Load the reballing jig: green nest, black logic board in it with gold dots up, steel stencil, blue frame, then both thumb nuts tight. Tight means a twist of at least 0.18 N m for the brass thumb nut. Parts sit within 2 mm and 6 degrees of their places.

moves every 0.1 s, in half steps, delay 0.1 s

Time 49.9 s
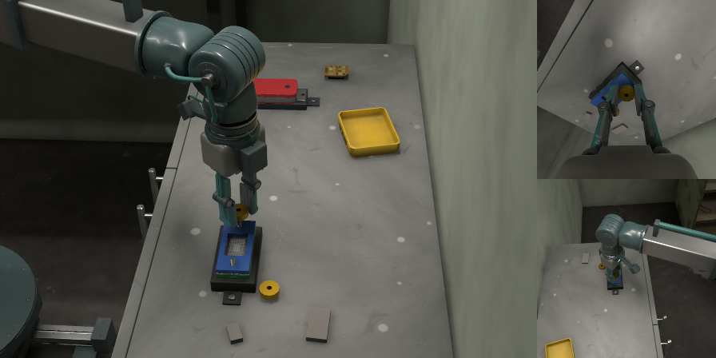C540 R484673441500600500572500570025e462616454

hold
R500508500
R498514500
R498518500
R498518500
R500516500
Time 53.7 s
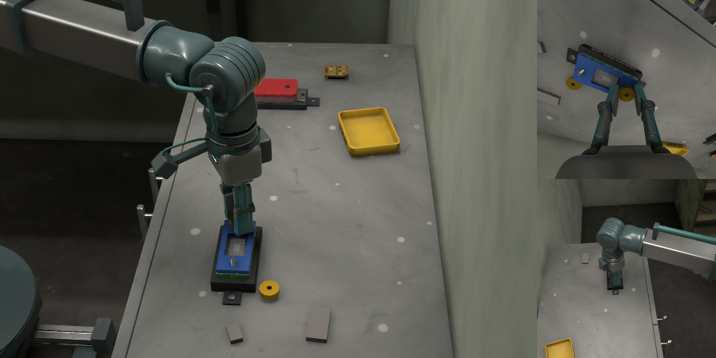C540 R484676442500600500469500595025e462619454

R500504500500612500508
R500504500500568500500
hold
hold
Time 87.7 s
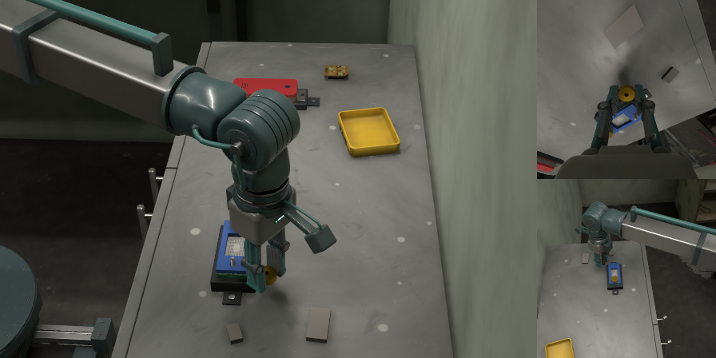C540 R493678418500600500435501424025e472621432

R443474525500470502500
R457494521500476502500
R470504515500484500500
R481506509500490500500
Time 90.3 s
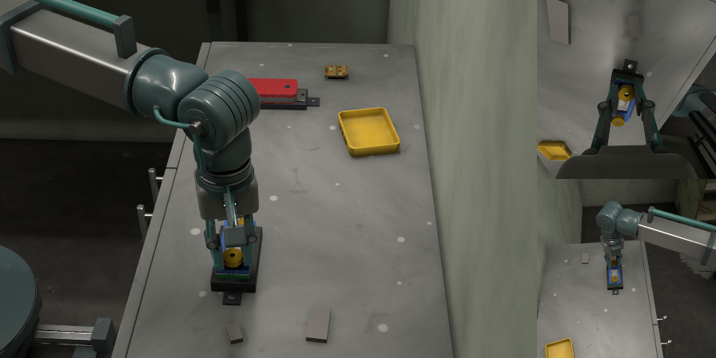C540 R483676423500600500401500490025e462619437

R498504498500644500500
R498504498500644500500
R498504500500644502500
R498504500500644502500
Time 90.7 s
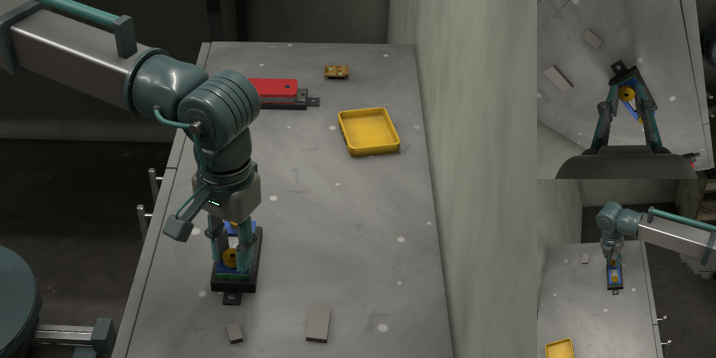C540 R483676423500600500420500560025e462619437

R498504500500642502500
R498504500500642500500
R498502500500642500500
R498504500500636500510
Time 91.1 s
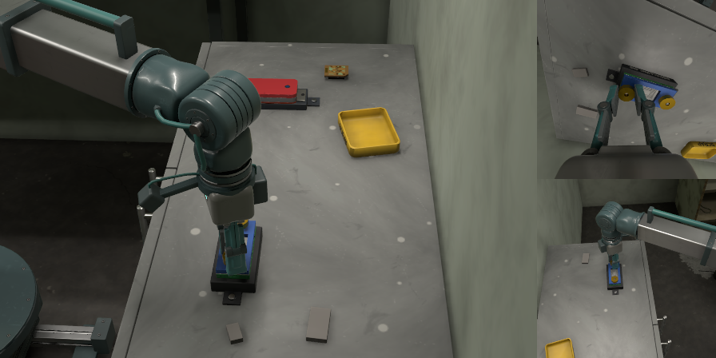C540 R483676423500600500473500596025e462619437

R498504500500602500508
R498502500500562500500
hold
hold
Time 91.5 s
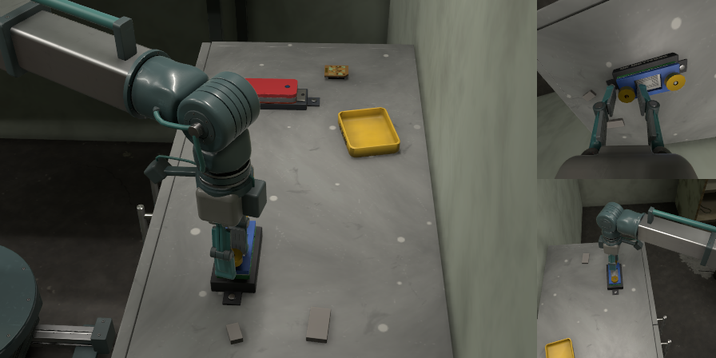C540 R483677423500600500534500594035e462620437

hold
hold
hold
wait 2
R500500500500454500500
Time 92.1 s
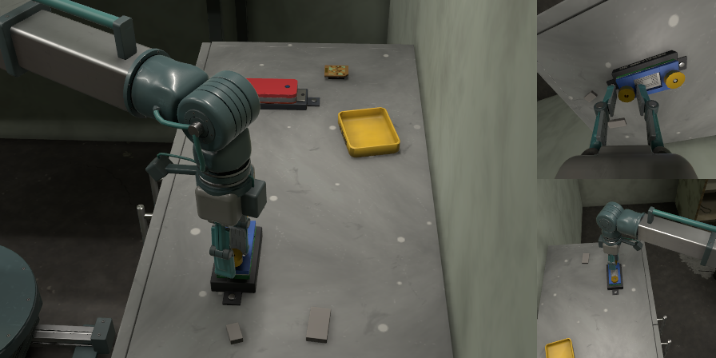C540 R483676423500600500536500593033e462619437

R500500500500408500500
R500500500500368500500
R500500500500352500500
R500500500500346500500
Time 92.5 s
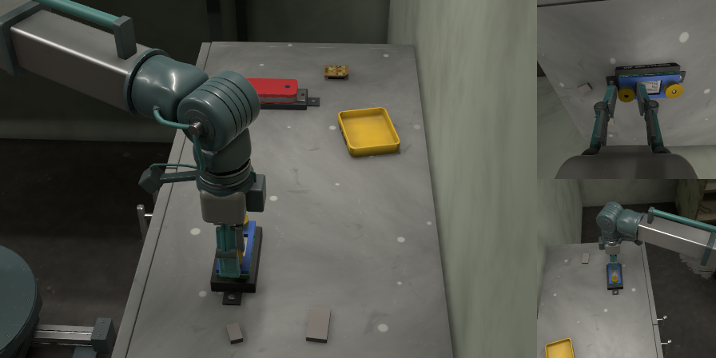C540 R483676423500600500502500600033e462619437

R500500500500344500500
R500500500500342500500
R500500500500342500500
R500500500500342500500
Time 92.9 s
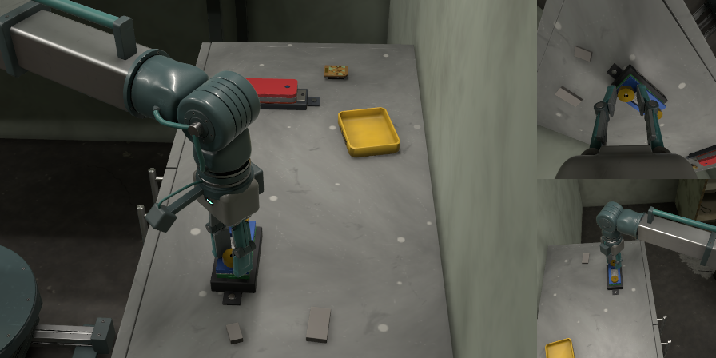C540 R483676423500600500428500570033e462619437

R500500500500342500500
R500500500500342500500
R500500500500342500500
R500500500500342500500
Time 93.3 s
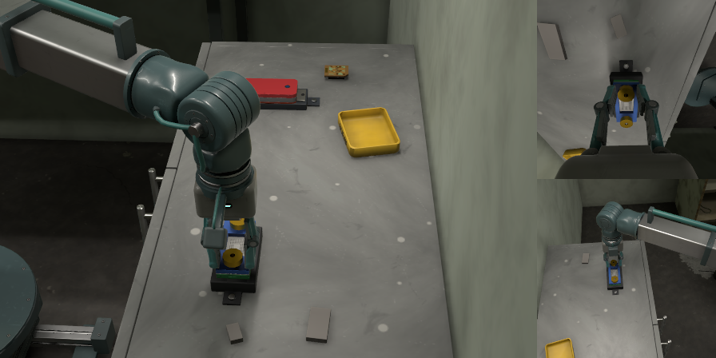C540 R483676423500600500400500494033e462619437

R500500500500342500500
R500502500500342500500
R500502500500342500500
R500500500500342500500
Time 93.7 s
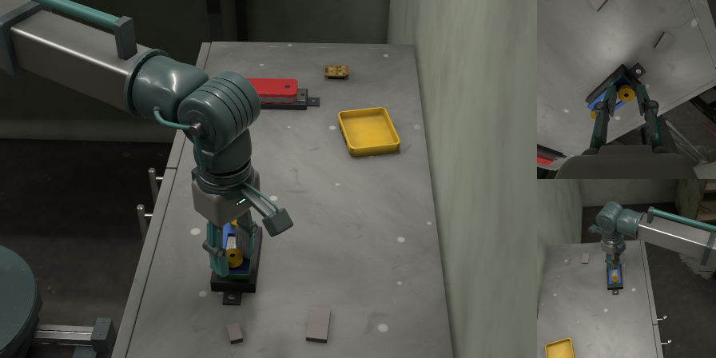C540 R483676423500600501437500422033e462619437

R500500500500342500500
R500500500500342500500
R500500500500342500500
R500500500500342498500
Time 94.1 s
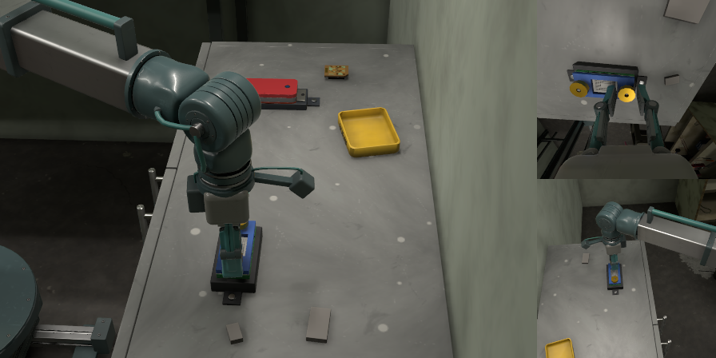C540 R483677423500600500516501401033e462619437

R500500500500342498500
R500500500500342498500
R500500500500342500500
R500500500500342500500
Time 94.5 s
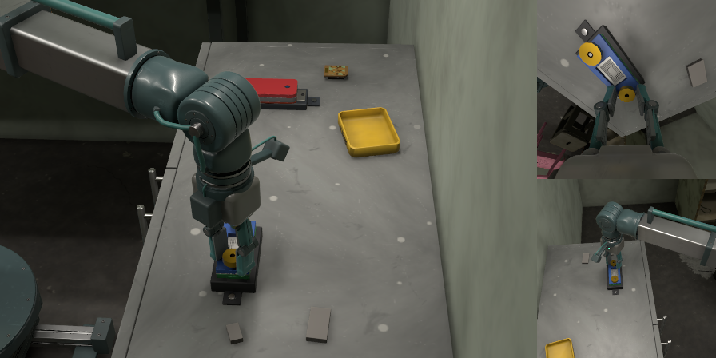C540 R483677423500600500584500445033e462619437

R500500500500342500500
R500500500500342500500
R500500500500350500484
R500500500500386500500
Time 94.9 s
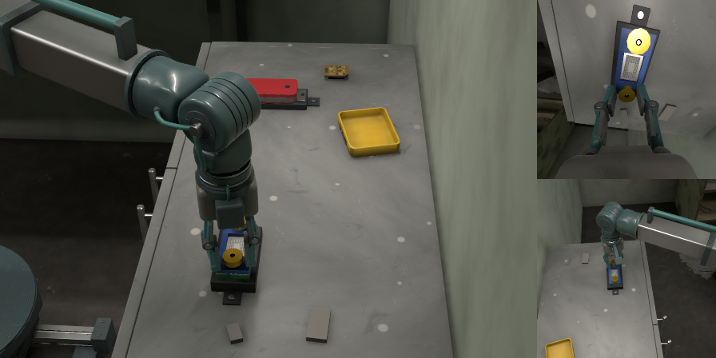C540 R483677423500600500597500525033e462619437

R500500500500436500500
R500500500500512500500
R500500500500578500500
R500500500500626500500
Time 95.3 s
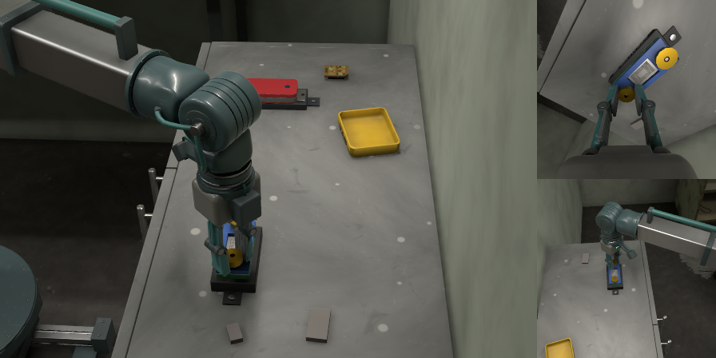C540 R483677423500600500577500564026e462619437

R500500500500648500500
R500500500500654500500
R498500500500656500500
R498500500500658500500
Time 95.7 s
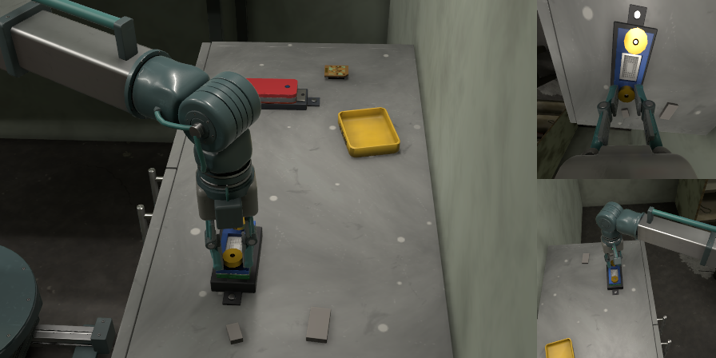C540 R483677423500600500600500500025e462619437

R498500500500658500500
R498500500500658500500
R498500500500658500500
R498500500500660502500
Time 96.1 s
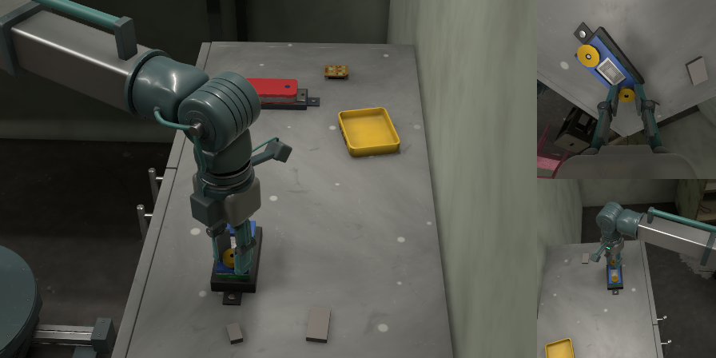C540 R483677423500600500568500427025e462619437

R498500500500660502500
R498500500500660502500
R498500500500658500500
R498500500500658500500
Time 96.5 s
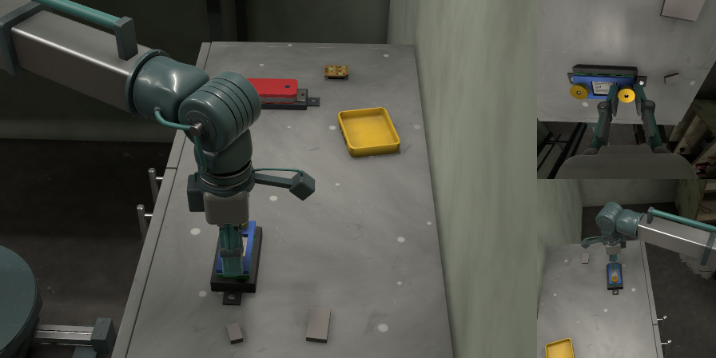C540 R483677423500600500491500400025e462619437

R498500500500658500500
R498498500500658500500
R498498500500658500500
R498498500500658500500
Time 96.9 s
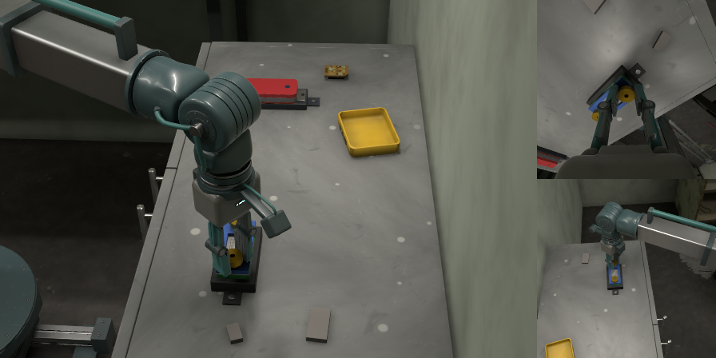C540 R483677423500600500420500440025e462619437

R498498500500660500500
R498498500500660500500
R498498500500660500500
R498498500500658500500
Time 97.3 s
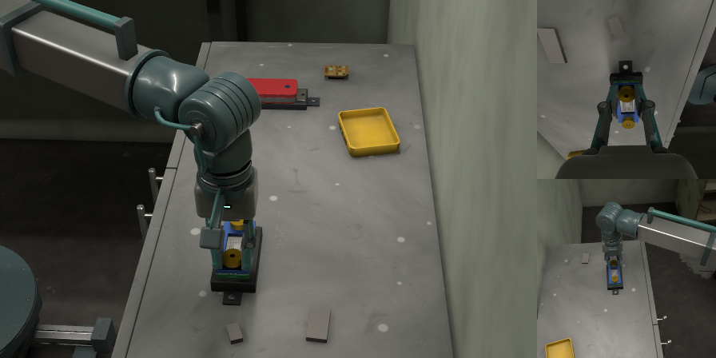C540 R483677423500600500402500519025e462619437

R498498500500658500500
R500498500500658500500
R500498500500658500500
R500498500500658500500
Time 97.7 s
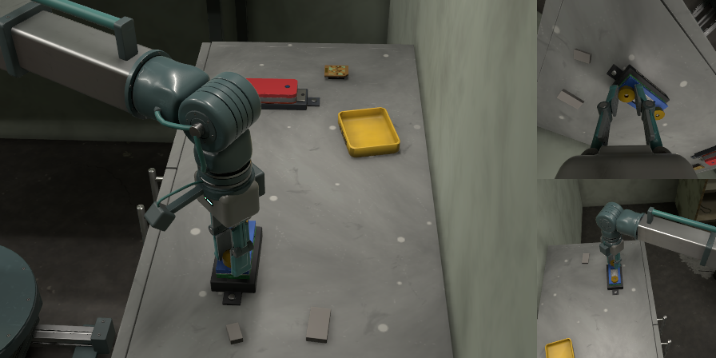C540 R483677423500600500448500585025e462620437

R500498500500652500510
R500498500500612500508
R500498500500568500500
hold
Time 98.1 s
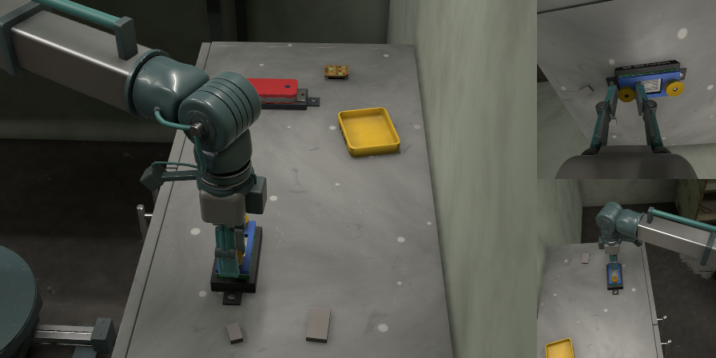C540 R483676423500600500524500597034e462619437

hold
hold
hold
hold
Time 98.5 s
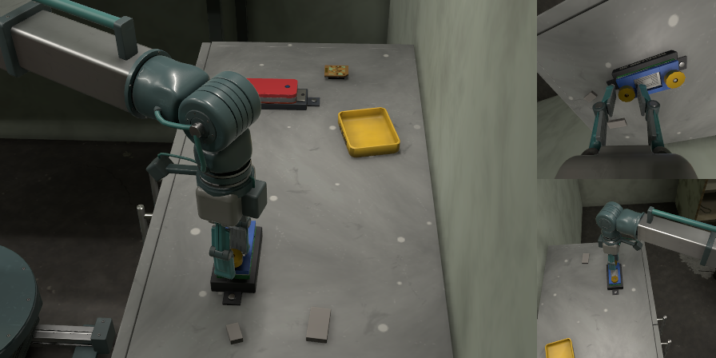C540 R483676423500600500536500593035e462619437

hold
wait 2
R500500500500454500500
R500500500500408500500
R500500500500368500500
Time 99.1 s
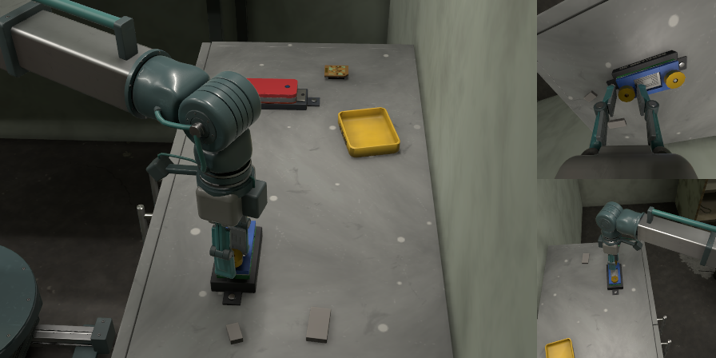C540 R483676423500600500533500594034e462619437

R500500500500350500500
R500500500500344500500
R500500500500342500500
R500500500500342500500
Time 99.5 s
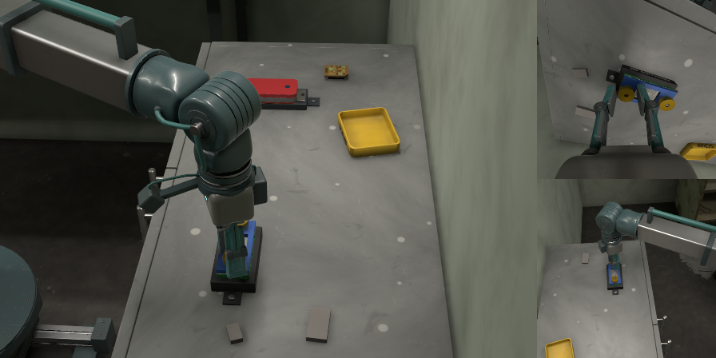C540 R483676423500600500462500593034e462619437

R500500500500342500500
R500500500500342500500
R500500500500342500500
R500500500500342500500
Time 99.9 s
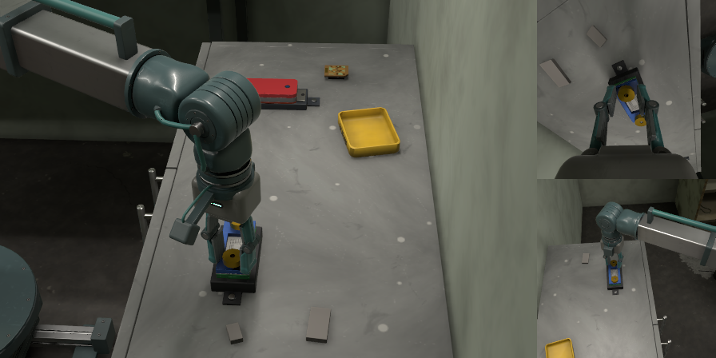C540 R483677423500600500406500534034e462619437

R500500500500342500500
R500500500500342500500
R500500500500342500500
R500500500500342500500
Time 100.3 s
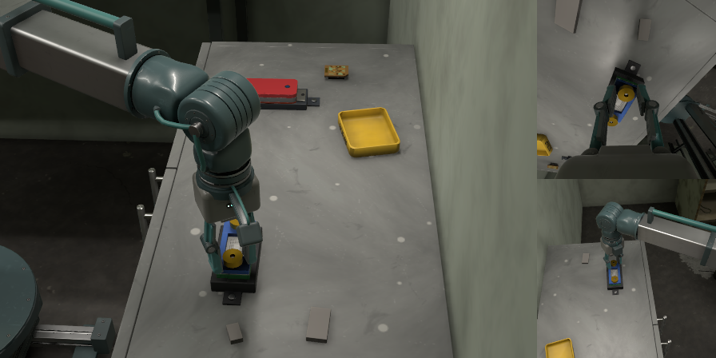C540 R483677423500600500411500454034e462619437

R500500500500342500500
R500500500500342500500
R500500500500342500500
R500500500500342500500
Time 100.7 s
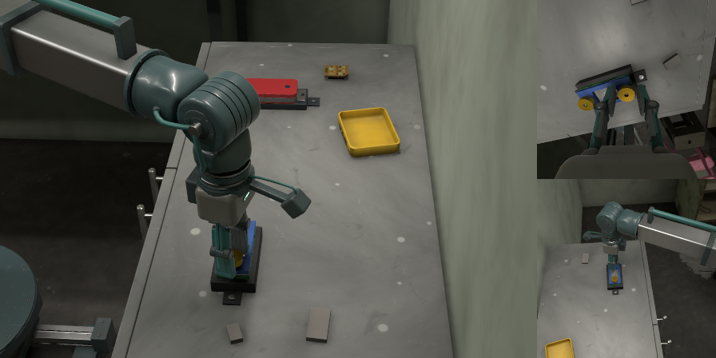C540 R483677423500600500475500403034e462619437

R500500500500342500500
R500500500500342500500
R500500500500342500500
R500500500500342500500
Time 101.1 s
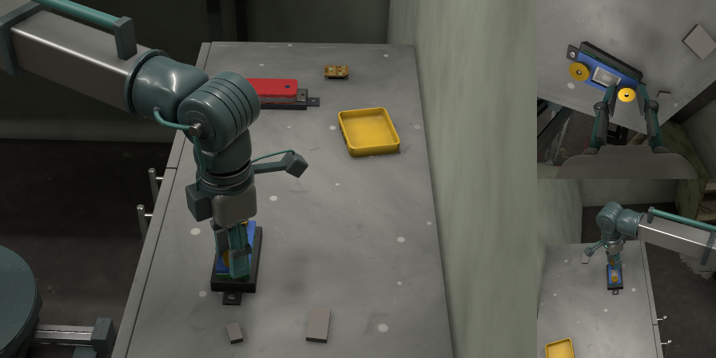C540 R483677423500600500555500416034e462619437

R500500500500342500500
R500500500500342500500
R500500500500342500500
R500500500500342498500
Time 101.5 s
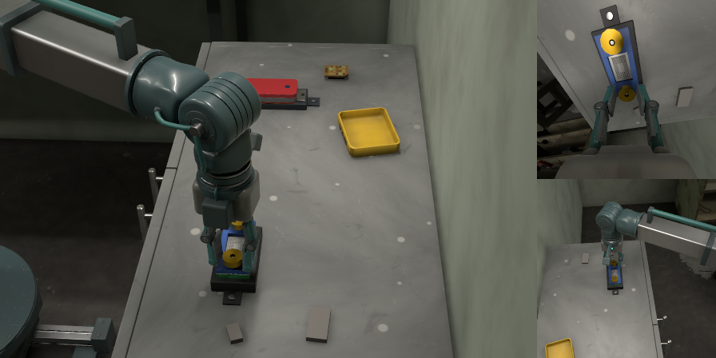C540 R483677423500600501597500474034e462619437

R500500500500350498483
R500500500500386498500
R500500500500438500500
R500500500500512500500
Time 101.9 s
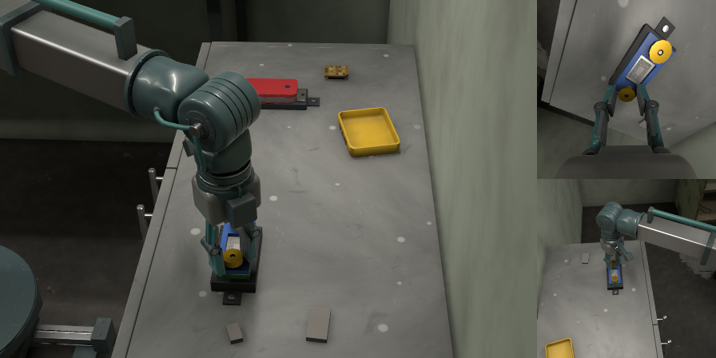C540 R483677423500600500585500552033e462619437

R500500500500578500500
R500500500500624500500
R500500500500646500500
R498500500500654502500
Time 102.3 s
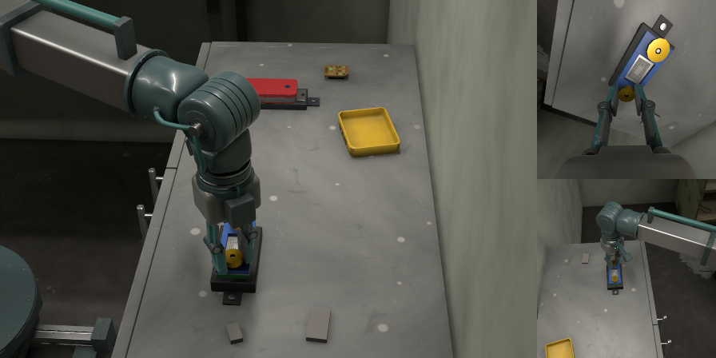C540 R483677423500600500592500540025e462619437

R498500500500658502500
R498500500500658502500
R498500500500658500500
R498500500500658500500
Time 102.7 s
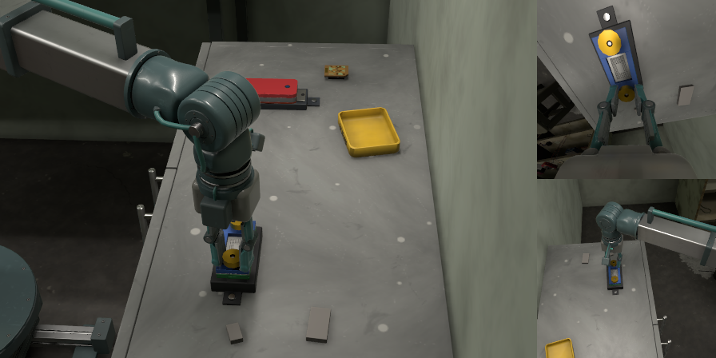C540 R483677423500600500592500461025e462619437

R498500500500658502500
R498500500500660502500
R498500500500660500500
R498500500500660500500
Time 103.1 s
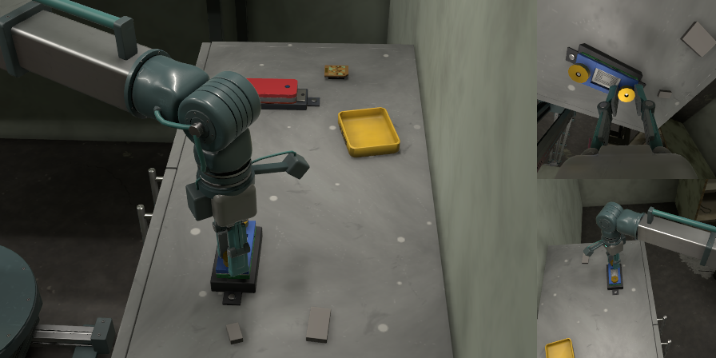C540 R483677423500600500533500406025e462619437

R498500500502658500500
R498500500502658500500
R498500500502658500500
R498500500502658500500
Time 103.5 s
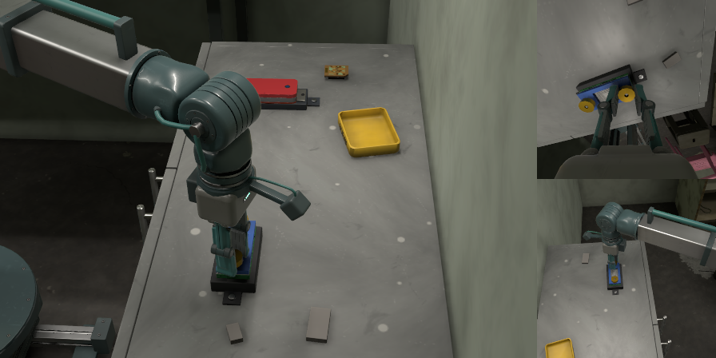C540 R483677423500600500452500412025e462619437

R498500500500658500500
R498500500500660500500
R498500500500660500500
R498500500500660500500
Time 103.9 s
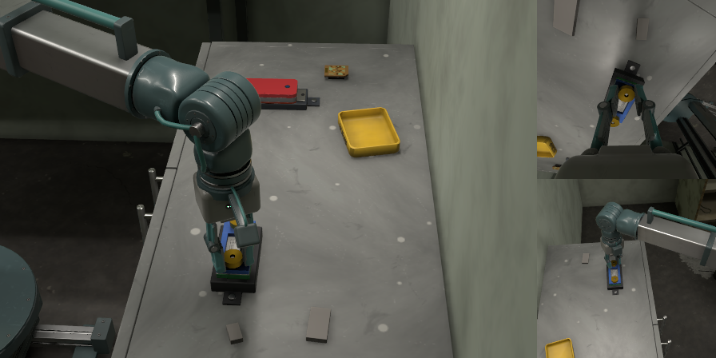C540 R483677423500600500403500477025e462619437

R498498500500658500500
R498498500500658500500
R498498500500658500500
R498498500500658500500
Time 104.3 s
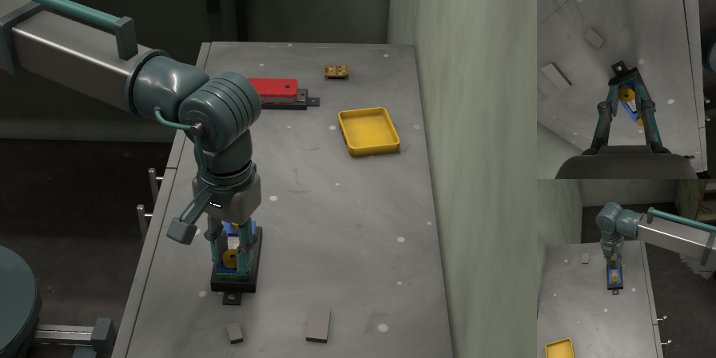C540 R483677423500600500418500557025e462619437

R498498500500658500500
R498498500500658500500
R500498500500652500510
R500498500500614500508
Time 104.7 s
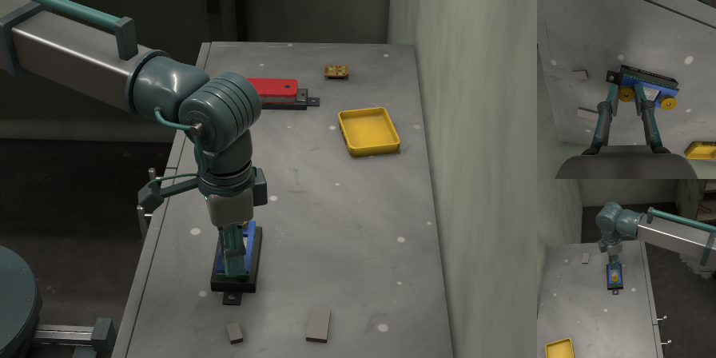C540 R483677423500600500487500599025e462619437

hold
hold
R500500500
hold
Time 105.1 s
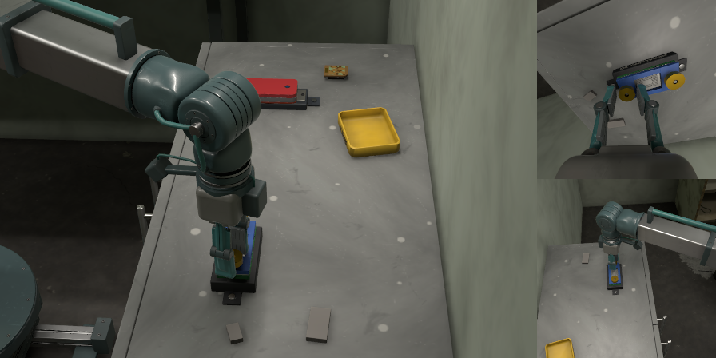C540 R483676423500600500534500594033e462619437

hold
hold
R500500500500454500500
R500500500500408500500
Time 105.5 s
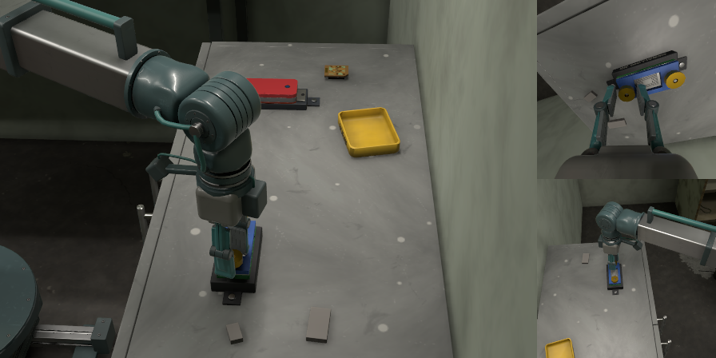C540 R483676423500600500535500594034e462619437

R500500500500368500500
R500500500500352500500
R500500500500346500500
R500500500500344500500
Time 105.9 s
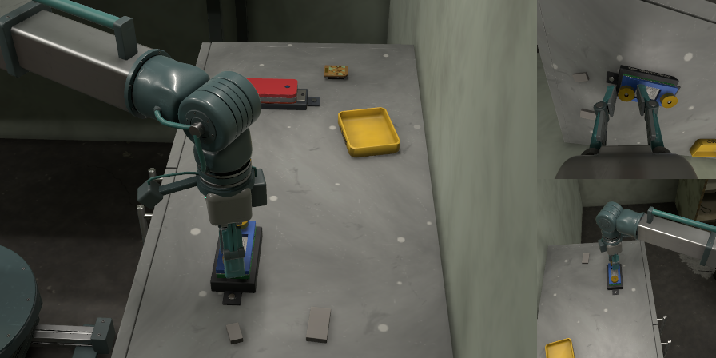C540 R483676423500600500472500596033e462619437

R500500500500342500500
R500500500500342500500
R500500500500342500500
R500500500500342500500
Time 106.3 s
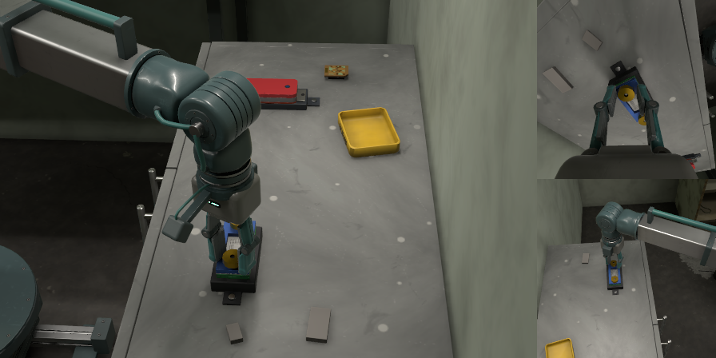C540 R483676423500600500410500544033e462619437

R500500500500342500500
R500500500500342500500
R500500500500342500500
R500500500500342500500
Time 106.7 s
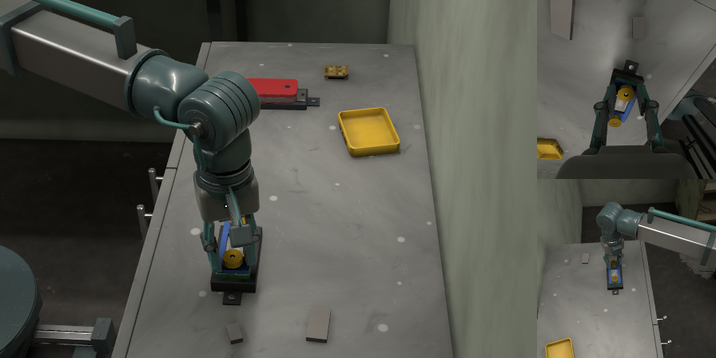C540 R483676423500600500407500463033e462619437

R500500500500342500500
R500500500500342500500
R500500500500342500500
R500500500500342500500
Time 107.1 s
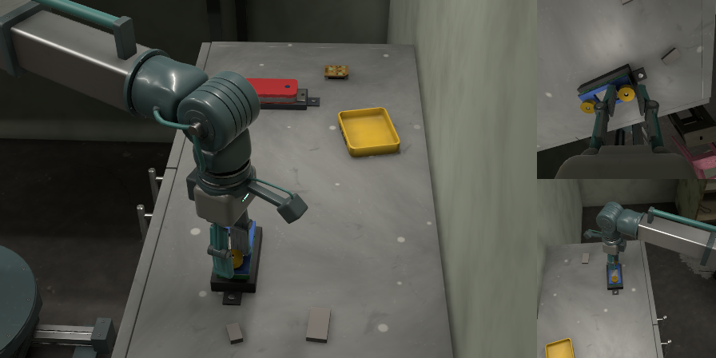C540 R483676423500600500465500406033e462619437

R500500500500342500500
R500500500500342500500
R500500500500342500500
R500500500500342500500
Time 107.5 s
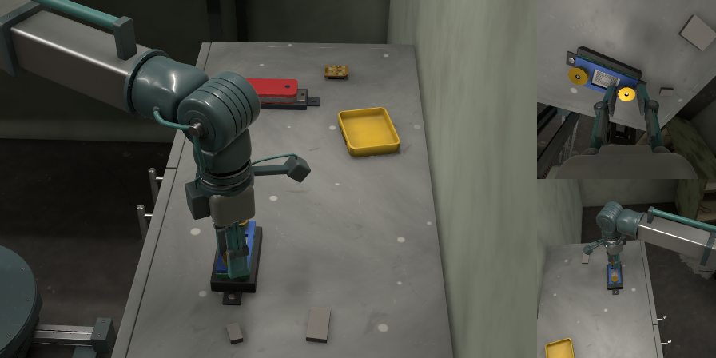C540 R483676423500600500545500411033e462619437

R500500500500342500500
R500500500500342500500
R500500500500342500500
R500500500500342500500
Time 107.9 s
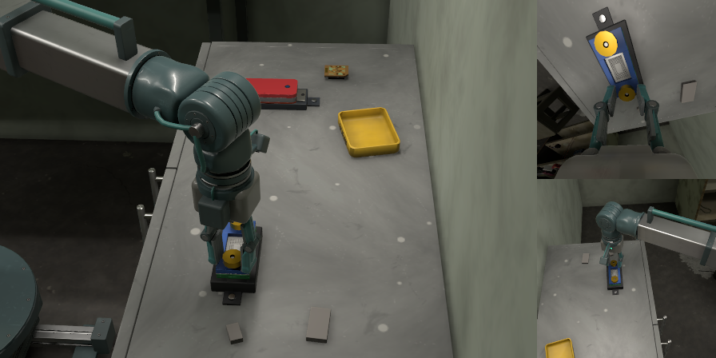C540 R483676423500600501596500474033e462619437

R500500500500342500500
R500500500500350498483
R500500500500386498500
R500500500500438500500
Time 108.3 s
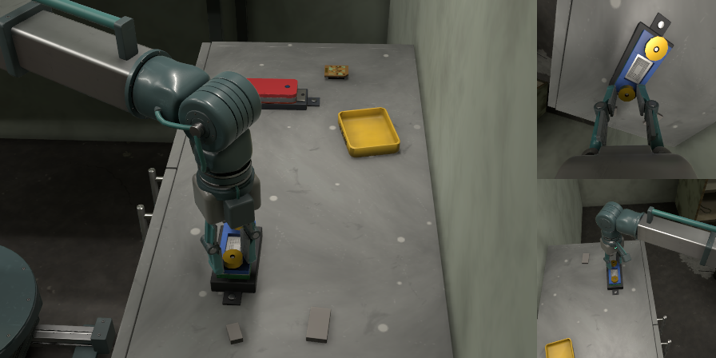C540 R483677423500600500590500544033e462619437

R500500500500514500500
R500500500500580500500
R500500500500624500500
R500500500500646500500
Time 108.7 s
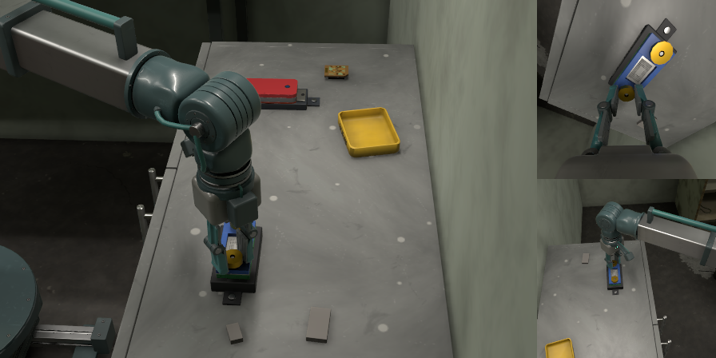C540 R483677423500600500588500548025e462619437

R498500500500654500500
R498500500500658500500
R498500500500658500500
R498500500500658502500
